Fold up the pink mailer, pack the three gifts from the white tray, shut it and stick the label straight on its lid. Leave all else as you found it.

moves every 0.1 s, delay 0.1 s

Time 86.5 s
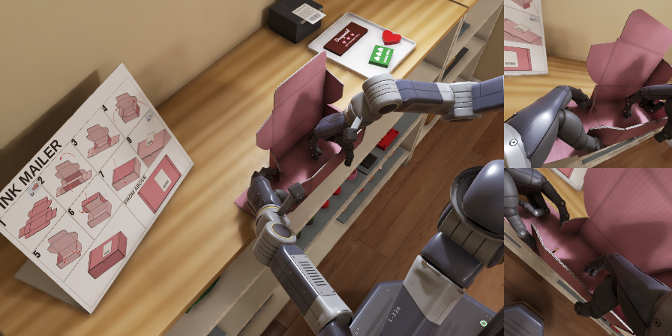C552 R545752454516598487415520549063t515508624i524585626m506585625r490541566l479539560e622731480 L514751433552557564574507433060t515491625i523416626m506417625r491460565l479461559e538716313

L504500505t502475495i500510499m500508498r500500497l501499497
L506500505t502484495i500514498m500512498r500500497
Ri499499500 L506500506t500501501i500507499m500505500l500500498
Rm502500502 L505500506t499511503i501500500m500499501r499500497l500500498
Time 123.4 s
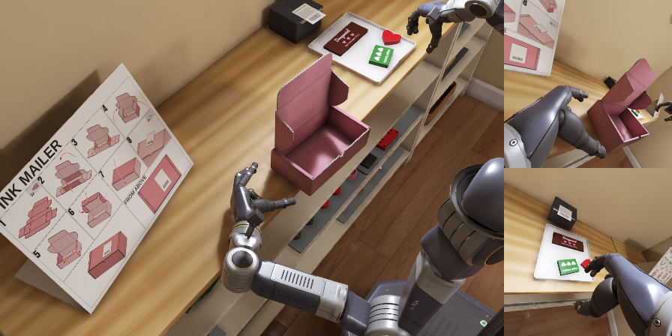C552 R608726532497600506461494592060t515510624i524585625m506584625r490541566l479539560e686716489 L507743426569525568569505428096t515513623i524394624m506394625r490460566l479461560e561746346

Lt499517490i498481487m499485491r497476541l499494529
Lt501519487i498482487m498485490r494434544l494460544
Lt500513489i499488489m498486488r498413519l490420522
Lt501506494m499490492l491426496
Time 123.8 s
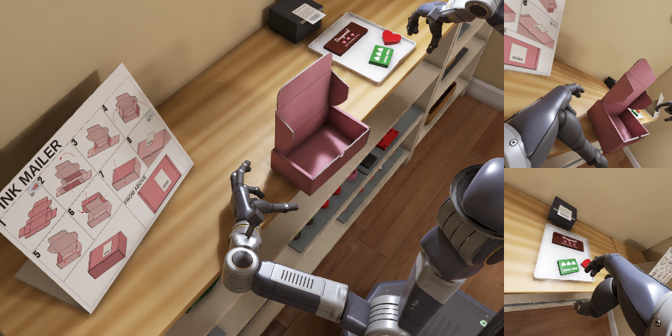C552 R608726532497600506461494592060t515510624i524585625m506584625r490541566l479539560e686716489 L507743426569525568569505428096t515532612i522374611m505378615r486416616l475439602e561746346

Lt500503496m500494495l495457478
Lr501492495l500486486
hold
Rt500497501i499503501m500495499 Ll501496495
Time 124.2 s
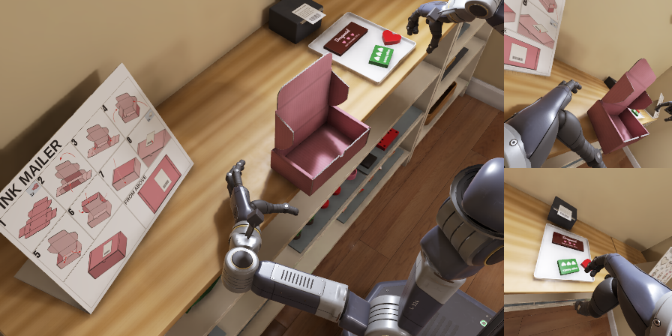C552 R608726532497600506461494592060t515510624i524585625m506584625r490541566l479539560e686716489 L507743426569525568569505428096t515537606i522371607m504370608r487370605l469377586e561746346

Rt500491501i496510501m499479489
Rt500484500i494516500m499466472
Rt500483498i494516498m500468458
Rt500488498i495510497m501482467
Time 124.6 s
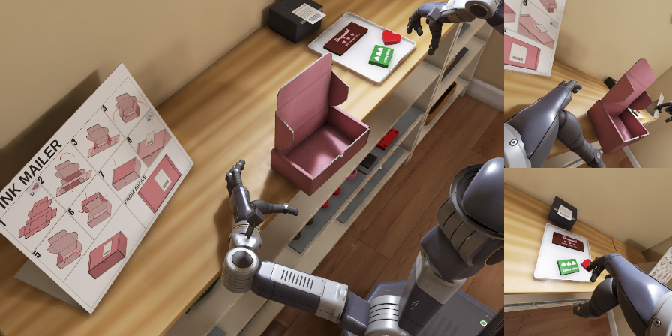C552 R608726532497600506461494592065t515497625i519599626m505554604r490541566l479539560e686716489 L507743426569525568569505428096t515537606i522371607m504370608r487369605l469375583e561746346

hold
Rm501498493
Rm500500495
R498500502500499500500t500504501i499496501m500500496 L502500501
